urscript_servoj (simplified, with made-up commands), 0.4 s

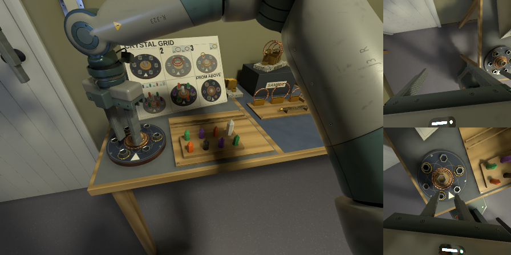R joints 127 4 -107 96 -54 75 -65, 503 86 70, 1 0 -100, -55 -83 0, 48. L joints 135 41 -121 68 -60 104 -158, 639 405 214, 0 0 -100, 0 -100 0, 128. Torso joints 460. Base. Head -12 38. Camera 139 -16 370, 77 -17 -62, -21 -98 0
right: servoj([2.2120, 0.0734, -1.8668, 1.6699, -0.9453, 1.3138, -1.1374])
right: rq_move(160)
left: servoj([2.3599, 0.7071, -2.1043, 1.1826, -1.0477, 1.8117, -2.7621])
left: rq_move(0)
set_torso([0.460])
set_base([0.000, 0.000, 0.0000])
set_head([-0.2151, 0.6618])

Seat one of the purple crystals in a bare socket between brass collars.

right: servoj([2.2925, 0.3039, -1.9619, 1.8099, -0.9188, 1.3136, -0.9682])
right: rq_move(196)
left: servoj([2.3593, 0.7074, -2.1045, 1.1816, -1.0481, 1.8115, -2.7632])
